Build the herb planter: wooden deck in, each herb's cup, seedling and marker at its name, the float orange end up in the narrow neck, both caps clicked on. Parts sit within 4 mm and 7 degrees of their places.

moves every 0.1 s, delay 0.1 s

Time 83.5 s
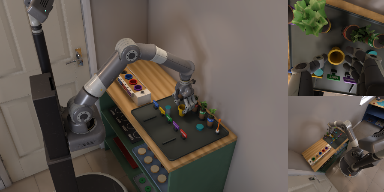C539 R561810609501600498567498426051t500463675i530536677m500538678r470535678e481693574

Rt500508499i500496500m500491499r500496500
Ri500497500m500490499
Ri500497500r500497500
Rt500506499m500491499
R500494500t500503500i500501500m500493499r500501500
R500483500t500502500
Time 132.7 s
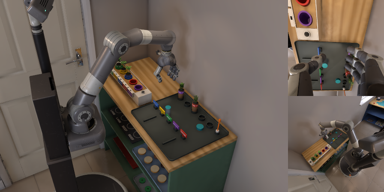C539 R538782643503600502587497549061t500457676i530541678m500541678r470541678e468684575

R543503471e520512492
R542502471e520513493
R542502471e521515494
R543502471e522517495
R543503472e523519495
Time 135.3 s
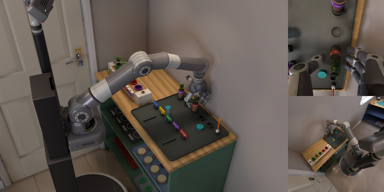C539 R582809614502600501587497550061t500457676i530541678m500541678r470541678e497709569

hold
Rt500504500i500496500m500496500r500496500
R500500500t500512500i500488500m500488500r500488500
Rm500488500
Rt500512500i500488500m500488500r500488500
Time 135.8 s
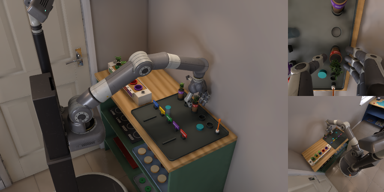C539 R582809615503600501587497550049t500463676i530534678m500535678r470535678e497709569

Rt500502500i500499500m500498500r500499500
Rt500505499i500498500m500497499r500498500
Rt500505499i500498500m500497499r500498500
Ri500497499
Rt500505499i500497499m500496499
Rm500495499r500498500
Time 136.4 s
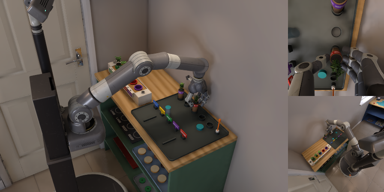C539 R582809615503600501587497550034t500471675i530526677m500529678r470526678e497709569

hold
R500498500t500504499i500499500
R500488500m500494499
R499475500i500499500
R494462503
R486456508
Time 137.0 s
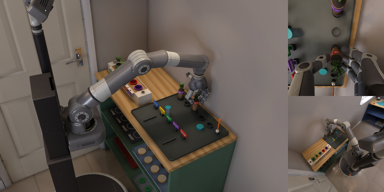C539 R581799615503600502587497550034t500471675i530525677m500529678r470525678e494705569

R474462515
R462474521
R455487525
R453495527500500500500
R453499527
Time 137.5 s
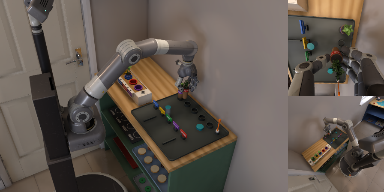C539 R563787625503600502587496550034t500471675i530524677m500529678r470525678e483693570

R453499526
R452499527
R453499527
R453499526500500500500
R453499526e482490503
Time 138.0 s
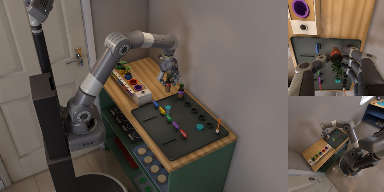C539 R534786642504600502587496550034t500471675i530524677m500529678r470525678e467682574

R453499527
R453499527
R453499527501500500500
R453498526
R453499526
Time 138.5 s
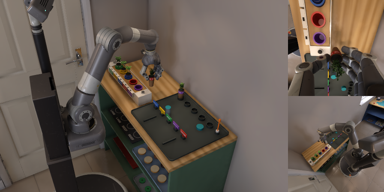C539 R510786655504600502587495549034t500471675i530524677m500529678r470525678e460679576

R453499527
R455499526
R459499523
R470503516
R483507509
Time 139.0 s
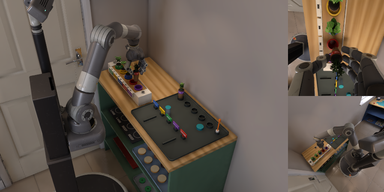C539 R486786669504600502587495550034t500471675i530524677m500529678r470525678e452678581

R493505504
hold
hold
hold
hold
R500511499
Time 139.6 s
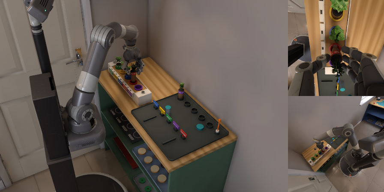C539 R483787671504600503587495549034t500471675i530524677m500529678r470525678e451678583

R499523499
R499531500
R499531500
R499524499
R500515499
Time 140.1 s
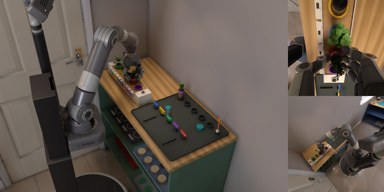C539 R483801670504600502587496549034t500471675i530524677m500529678r470525678e454681587

R501506499
hold
R500501500
hold
Rt500503499m500496499
Rt500501500m500499500
Rt500499500i500501500m500501500r500501500
Rt500498500i500503500m500502500r500503500
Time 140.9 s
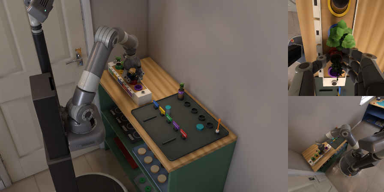C539 R483804670504600503587495549034t500471675i530524677m500529678r470525678e455682588

Rt500496500i500504500m500503500r500504500
Rt500495500i500505500m500504500r500505500
Rt500486500i500513501m500511500r500513500
Rt500486500i500513501r500513500
Rt500491500
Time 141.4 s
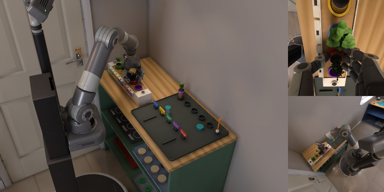C539 R483804670504600503587495549046t500465676i530531677m500535678r470532678e455683588

hold
Ri500502500
hold
hold
R500489499
R500476499
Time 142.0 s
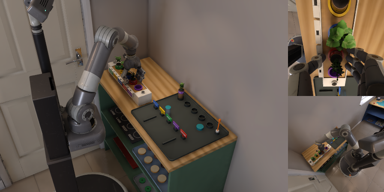C539 R483803670504600502587495550062t500456676i530541678m500542678r470542678e455683588

R500462500
R501455500
R506457499
R513466497
R526482493
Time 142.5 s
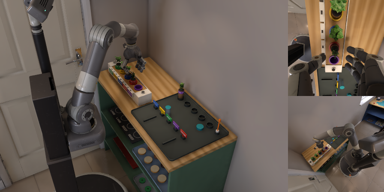C539 R485782670504600503587495550062t500456676i530541678m500542678r470542678e450677582

R538496489
R546503487
R550504487
R550504487499501500500
R550504486e525513500
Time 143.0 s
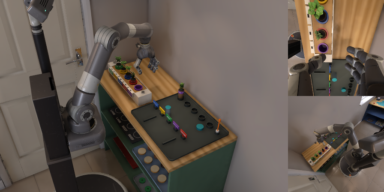C539 R508781664504600502587496549062t500456676i530541678m500542678r470542678e457680581

R550504486500500500500
R550504485
R549504486500500500500
R550504487
R550504487
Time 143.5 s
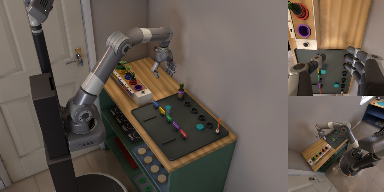C539 R535783656503600502587497549062t500456676i530541678m500542678r470542678e471688581

R549504486500500500500
R547503486
R543504489
R531506492
R517508495
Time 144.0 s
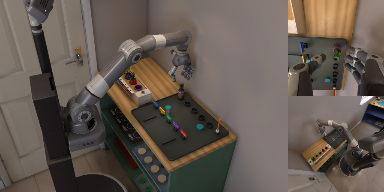C539 R561785649502600501587498549062t500456676i530541678m500542678r470542678e484701583

R507505498
hold
hold
R499500500
hold
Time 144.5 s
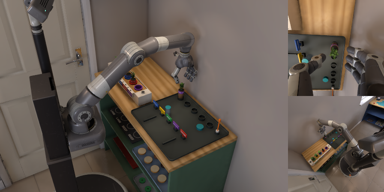C539 R564787648503600502587497549062t500456676i530541678m500542678r470542678e487704584

hold
hold
R498507499
R497515498499500501500
R498524498
R500530500500500500500
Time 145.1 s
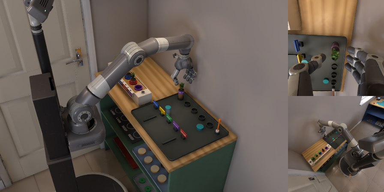C539 R563793648502600501587498549062t500456676i530541678m500542678r470542678e488705584

R500533500
R499531500
R500525500
R500518499
R500509499
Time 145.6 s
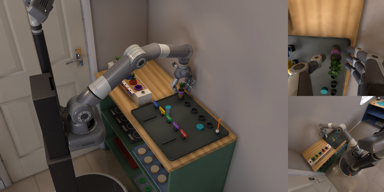C539 R563808648502600501587498549062t500456676i530541678m500542678r470542678e491709585

hold
hold
Rt500504500i500496500m500495500r500496500
Rt500512500i500488500m500488500r500488500
Ri500488500m500488500
Rt500512500i500488500m500488500r500488500
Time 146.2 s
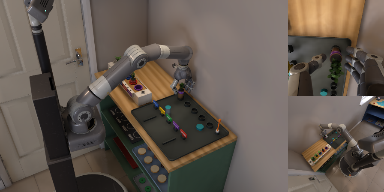C539 R563809647502600501587498549049t500462676i530534678m500535678r470535678e491709585

Rt500505500i500495500m500494500r500495500
Rt500505500i500496500m500496500r500495500
Rt500501500i500500499m500498499r500501500
Rt500504499i500499500m500497499r500499500
Rt500505498i500499499m500496498
Rm500496499
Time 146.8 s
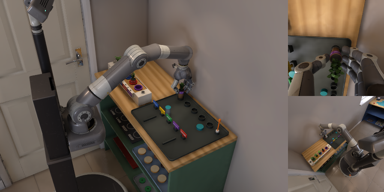C539 R563809647502600501587498549035t500469676i530526678m500528678r470527678e491709585

Rt500505499i500498500m500495499r500498500
Rm500494499
hold
R500498500i500499500r500499499
R500488500
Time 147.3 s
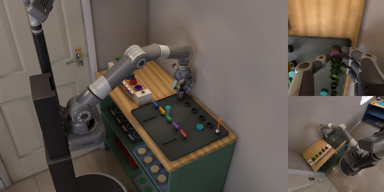C539 R563809647502600501587498549034t500471675i530524677m500529679r470525678e491709585

R499475500
R493462501
R485454502
R472459503
R459469504e474469489
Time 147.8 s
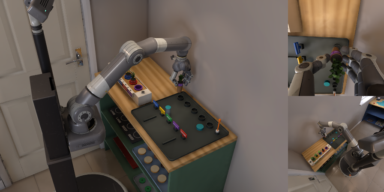C539 R558791648503600501587497549034t500471675i530524677m500529679r470525677e486702583

R451481505500500500500
R448488505
R446492506
R446493505500500500500
R446493505
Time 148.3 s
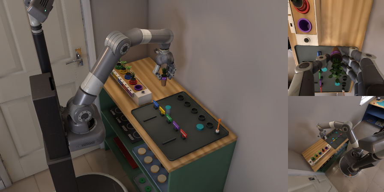C539 R530783651503600502587496549034t500471675i530524677m500529679r470525677e470685578

R446492505
R447492506
R448494505500500500500
R452501505
R461510504
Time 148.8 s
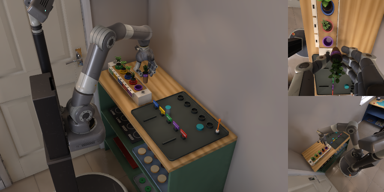C539 R501779654504600502587495549034t500471675i530524677m500529679r470525677e453675573

R477519502
R490522501
R498514500
R500504500
hold
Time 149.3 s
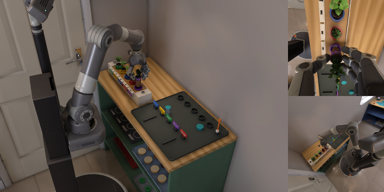C539 R492788655504600502587496549034t500471675i530524677m500529679r470525677e450675574

hold
hold
R500511500
R500523499
R501531499
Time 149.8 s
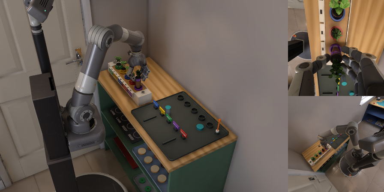C539 R492791655504600502587496549034t500471675i530524677m500529679r470525677e450675575

R500531499
R500524499
R499515499i500499500m500493498r500499500
R500507500
hold
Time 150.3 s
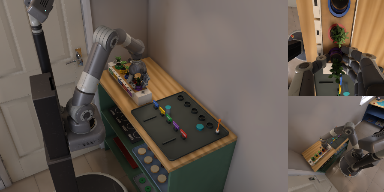C539 R492803655504600502587496549034t500471675i530524677m500528678r470524677e455678579

hold
Rt500503499m500496499
Rt500501500m500499500
Rt500499500i500501500m500501500r500501500
Rt500498500i500503500m500502500r500503500
Rt500497500i500504500m500503500r500504500
Rt500496500i500505500m500505500r500505500
Rt500488500i500515501m500513500r500513501
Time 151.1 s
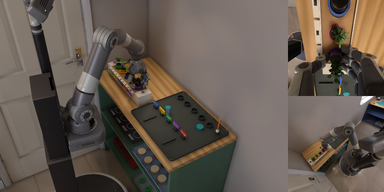C539 R492804655504600502587496549038t500468676i530525677m500530678r470526677e455678579

Ri500514501r500513501
Ri500511500m500507500r500511501
Ri500505500
hold
hold
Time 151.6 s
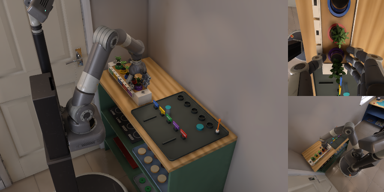C539 R492804655504600502587496549061t500457676i530541678m500541678r470541678e455679579

Ri500501500
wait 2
R500489500t500505500i500495500m500495500r500495500
R500476500
R500463499t500505500i500495500m500495500
R500456499t500508499i500496499m500496499r500496499
R503459497t500502500i500498500m500498500r500499500
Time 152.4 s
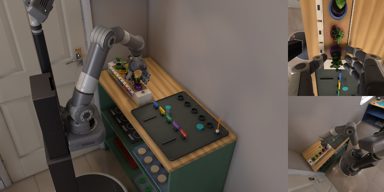C539 R492791655504600502587495549052t500461676i530537678m500537678r470536678e450675574

R507468493500499500500
R511483489499493500500
R514495486499486500500
R519504483500483500500t500499500
R522507479500482500500
